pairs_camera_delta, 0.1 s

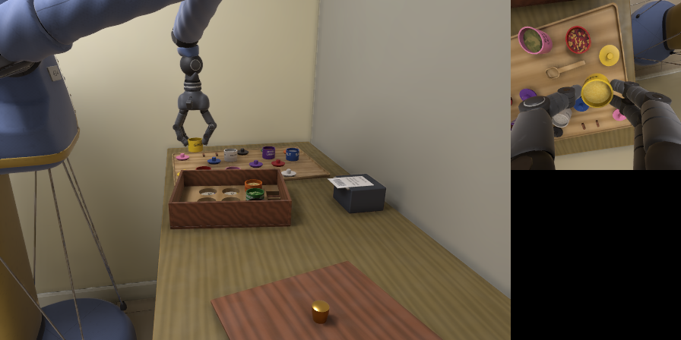R -217 -112 1324, 0 94 35, -100 -3 8, 45, tips 0 -34 176, 15 33 178, -15 34 178. Base. Camera 475, 1 -94 -34

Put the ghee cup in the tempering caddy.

position x=+29 y=+7 z=-44 rotation rx=-0.4 ry=-7.5 rz=-2.7 grip=-15 thumb thumb_x=+0 thumb_y=+14 thumb_z=-3 index index_x=+0 index_y=-11 index_z=-2 middle middle_x=+0 middle_y=-10 middle_z=-3 | base forward=+0 left=+0 turn_left=+0.0
